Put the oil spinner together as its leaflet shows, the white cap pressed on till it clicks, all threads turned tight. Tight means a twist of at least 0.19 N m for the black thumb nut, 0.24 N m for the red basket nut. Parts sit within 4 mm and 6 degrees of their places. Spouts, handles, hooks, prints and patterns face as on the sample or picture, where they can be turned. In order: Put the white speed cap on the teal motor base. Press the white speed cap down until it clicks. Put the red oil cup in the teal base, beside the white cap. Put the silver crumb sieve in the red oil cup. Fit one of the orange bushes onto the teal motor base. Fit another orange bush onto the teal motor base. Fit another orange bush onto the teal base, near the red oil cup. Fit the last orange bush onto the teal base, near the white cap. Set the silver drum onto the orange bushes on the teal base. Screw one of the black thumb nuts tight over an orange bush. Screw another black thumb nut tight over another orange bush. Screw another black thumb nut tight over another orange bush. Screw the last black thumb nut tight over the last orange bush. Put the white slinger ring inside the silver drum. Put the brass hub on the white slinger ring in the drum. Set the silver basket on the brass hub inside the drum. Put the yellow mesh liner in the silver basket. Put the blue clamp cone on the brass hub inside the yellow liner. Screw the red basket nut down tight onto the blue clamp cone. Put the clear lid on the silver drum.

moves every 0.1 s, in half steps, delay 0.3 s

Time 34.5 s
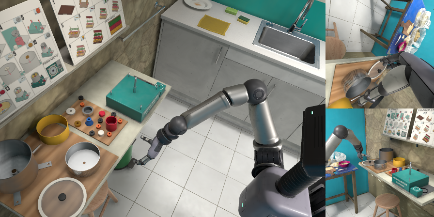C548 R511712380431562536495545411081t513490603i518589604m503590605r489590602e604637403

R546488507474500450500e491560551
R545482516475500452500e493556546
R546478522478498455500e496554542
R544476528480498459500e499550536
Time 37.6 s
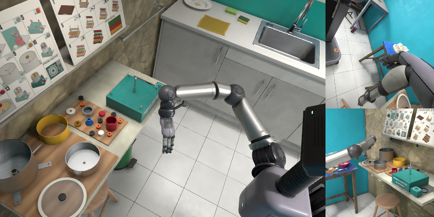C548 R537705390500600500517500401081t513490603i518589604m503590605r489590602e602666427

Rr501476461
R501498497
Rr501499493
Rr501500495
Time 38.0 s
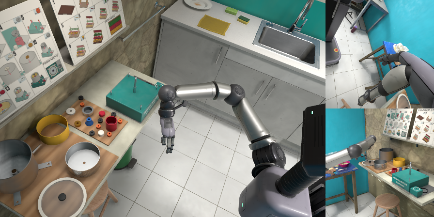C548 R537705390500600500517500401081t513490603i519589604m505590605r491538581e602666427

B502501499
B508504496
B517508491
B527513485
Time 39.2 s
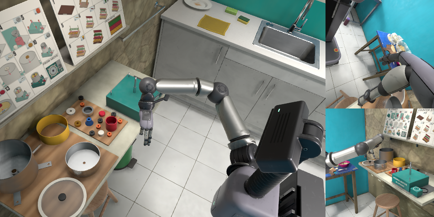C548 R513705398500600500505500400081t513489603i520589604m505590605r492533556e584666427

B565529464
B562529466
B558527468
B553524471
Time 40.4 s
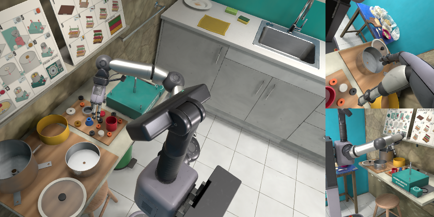C548 R464705424500600500481500402081t513489603i520589604m505590605r492533556e539666436

hold
hold
hold
hold
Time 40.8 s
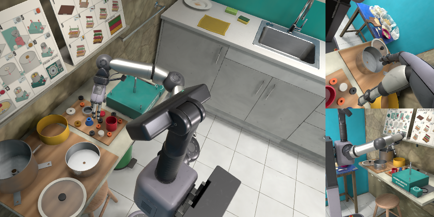C548 R464705424500600500481500402081t513489603i520589604m505590605r492533556e538666436

hold
R500518497t500505501i500492501m500494500
R499544499t500512501i500485501m500488500
R497580500m500488500
R497608503t500512500i500489500m500488500
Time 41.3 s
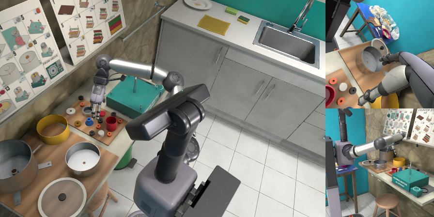C548 R464705424500600500481500402081t513489603i520589604m505590605r492533556e538666436

R497628503t500512500i500496500m500488500
R497632503t500506500i500495500m500495500
R499616501t500505500i500496500m500495500
R499592499t500509500i500495500m500497500r500500499
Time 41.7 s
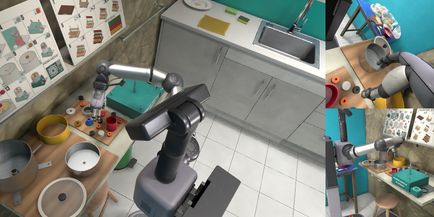C548 R463715424500600500481500402061t513502604i520574605m505577605r492533556e538669437

R499556499t500502500i500498500m500498500
Rt500509499i500495499m500495499
Rt500497500i500501500m500500499
Rt500497500m500501500
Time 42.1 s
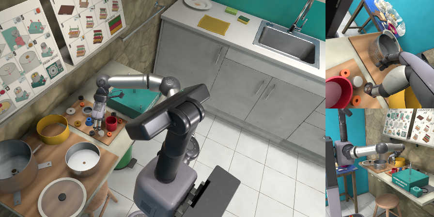C548 R463732425500600500481500402048t513509604i520569605m505569605r492533556e536675438

hold
hold
R501514499t500505500i500495500m500495500
R503532500m500495500
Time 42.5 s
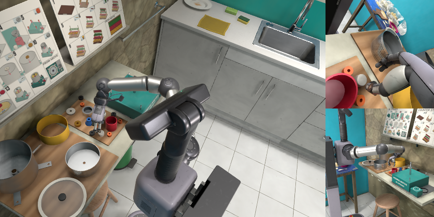C548 R463738425500600500481500402040t513514604i520566605m505566605r492533555e535677439

R504552501i500495500m500495500e499528504
R503562500t500504500i500495500m500495500
R501562499t500504500i500495500m500495500
R500556497t500504500i500494500m500495500
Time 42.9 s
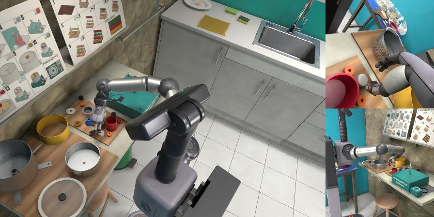C548 R463739425500600500481500402040t513513604i520566606m505566605r492533555e535678439

R500538497t500504500i500494500m500495500
Rt500504500i500494500m500495500
Rt500502500i500499500m500499500
Rt500506499i500499499m500498499r500501499
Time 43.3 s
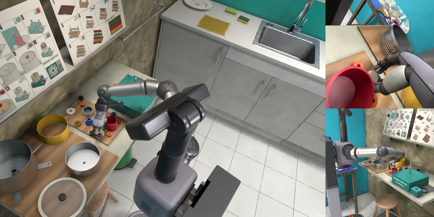C548 R463749425500600500481500402027t513519604i520558606m505559605r492533555e534682439

Rt500508498r500500497
Rt500509498i500496499m500496499
Rm500495499r500500498
Rr500500498
R500488497r500500498
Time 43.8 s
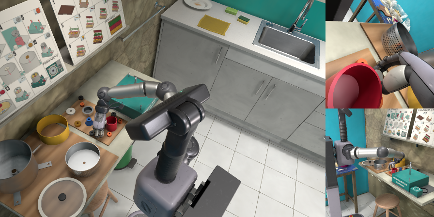C548 R463752425500600500481500402024t513520605i520555605m505557605r492534554e534683439

R501470499i499497499r500500498
R506440503500504500500
R513410507500508500500
R529396516500514500500m500495498r499501499
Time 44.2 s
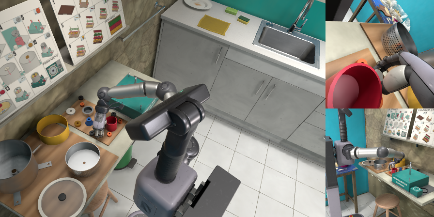C548 R463752425500600500481500402023t513521604i520555605m505557605r492534551e534683439

R546396527500522500500
R563410538500530500500
R577428552500540500500r500501499
R586446561500546500500e617508496
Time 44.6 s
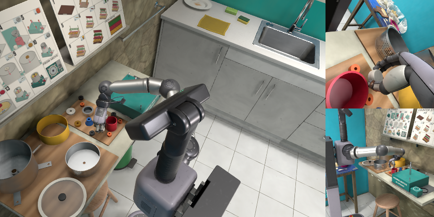C548 R465740427500600500478500403023t513521604i520555605m505557606r492534550e538678439

R590460568500548500500
R589470569499550499500
R586474572499550499500
R585478573499550499500
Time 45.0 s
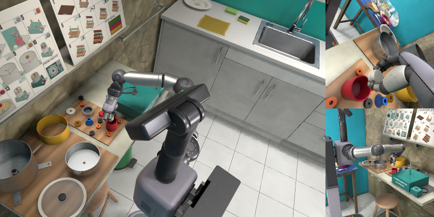C548 R476728434499600500459500409023t513521604i520555605m505557605r491535549e554675439

R582480576500548500500
R581482578500548500500
R578482581501550499500
R574482582501550499500
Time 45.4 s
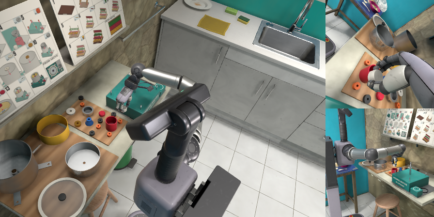C548 R490723446500600500436499423023t513521604i520555605m505557605r491536548e570679437

R572482583501550499500
R570482586500550500500
R568484588500550500500
R565484591500550500500
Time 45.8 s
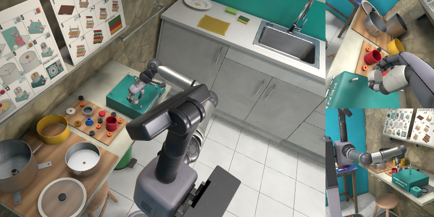C548 R503721459500600500418500443023t513521604i520555605m505557605r491536548e581685433

R564488592501550499500
R561490595501550499500
R558494598500550500500
R556498598500550500500
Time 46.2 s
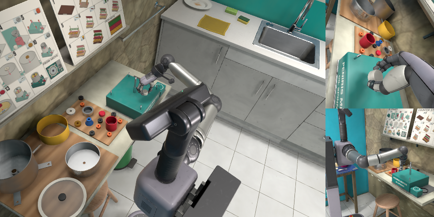C548 R514718473499600500405499467023t513521604i520555605m505557605r491536548e585688431

R553506601500550500500
R551516599501548499500
R546528600501548499500
R540544591501542499500
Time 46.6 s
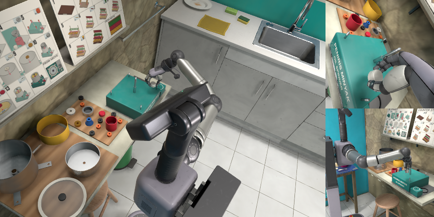C548 R523717488499600500400499494023t513521604i520555605m505557605r491536548e585688431

R533560576501536499500
R524568556501526499500
R515568534
R506554517503508500500
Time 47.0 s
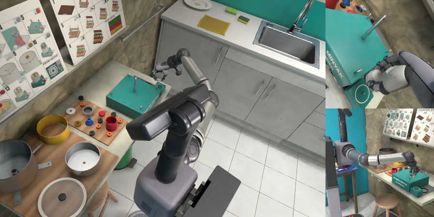C548 R531721504499600499402500520023t513521604i520555605m505557605r491536548e580685434

R503534506
Rt501507499m500495498
hold
hold
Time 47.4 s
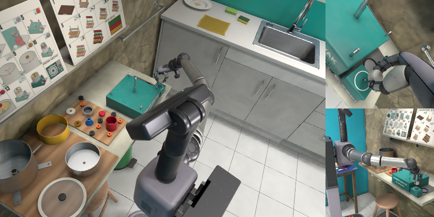C548 R534732512500600500405500531023t513521604i520555605m505557605r491536548e576685436

hold
R497502494
R496508493
R496520493
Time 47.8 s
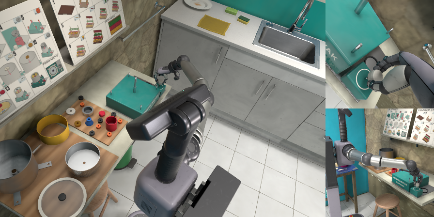C548 R534734512500600500405499532023t513520605i520555605m505557605r491536548e576686436

R497528494
R499532496
R499530496
R500520497
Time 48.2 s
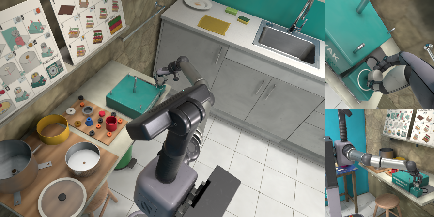C548 R534735512500600501405500532023t513520605i520555605m505556605r491536548e577686436

hold
hold
R499500499
hold
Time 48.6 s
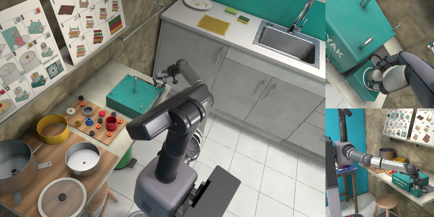C548 R534741511500600500405500532023t513520605i520555605m505556605r491536548e576687436

hold
hold
Rt500504499i500499500m500498499
Rt499500500i500500501m500499500
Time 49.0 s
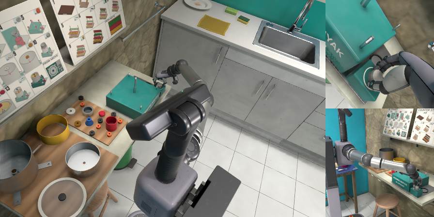C548 R534741512500600501405500532023t514520605i520555605m505556605r491536548e576687436

Rt500498500i500502500m500501500
Rt500497500i500503500m500503500
Rt500496500i500504499m500504500
Rt500496500i500506500m500505500r500499502
Ri500505500r500499504
Rt500499500i500504500r500499505
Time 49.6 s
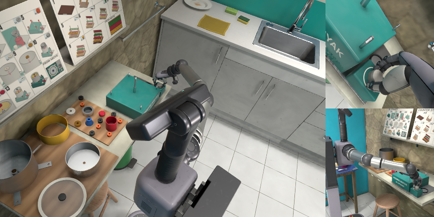C548 R534741512500600501405500532026t513518605i520556605m505558605r491536548e576687436

Rm500501500r500499504
Rt499500500r500499503
R500492497
R501482499
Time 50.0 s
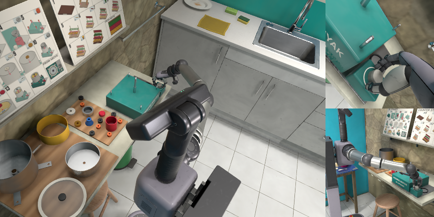C548 R534741512500600501405500532035t513515605i520562605m505563605r491534552e576687436

R501474499r500500501
R501468501
R501472501
R500480500
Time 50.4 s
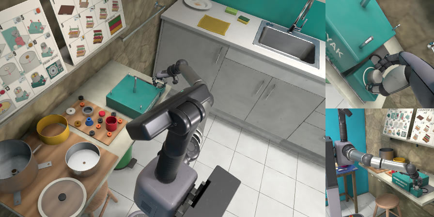C548 R534740512500600500405500532036t512515605i520563605m505563605r491533555e576687436

hold
hold
hold
R500498497t500505500i500496500m500496500
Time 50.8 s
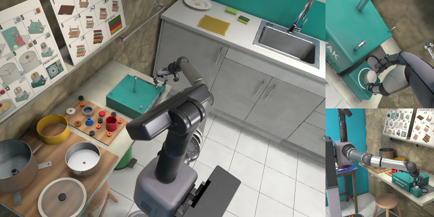C548 R534737512500600501405499532036t512515605i520563605m505563605r491533555e576686436

Rt500513500i500489500m500488500
Rt500513500i500489500m500488500
Rt500511500i500489500m500489500
Rt501509497i499496499m500496498r500500499
Rt500502500i500498500m500497500r500501500
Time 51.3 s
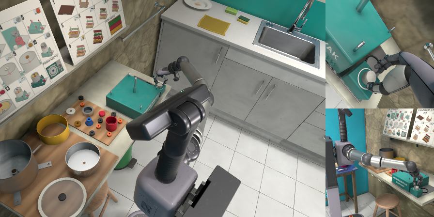C548 R534736512500600500405500532028t512519605i520559605m505559605r491534556e576686436

Rt501508498i499496499m500496499r500500499
Rt502518493i499491497m499491496r500500498
Rt500501500i500499500m500499500r500500501
Rt501508497i499496499m500496499r500500499
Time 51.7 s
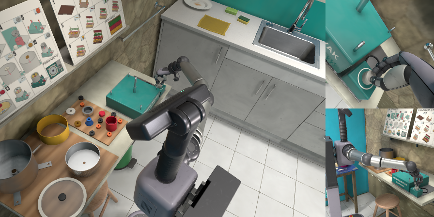C548 R534736512500600501405500532006t513531604i520550605m505549604r491534555e576686436

Rt499492502i500502501m500504502r500500501
Rt499493502r500500501
hold
hold
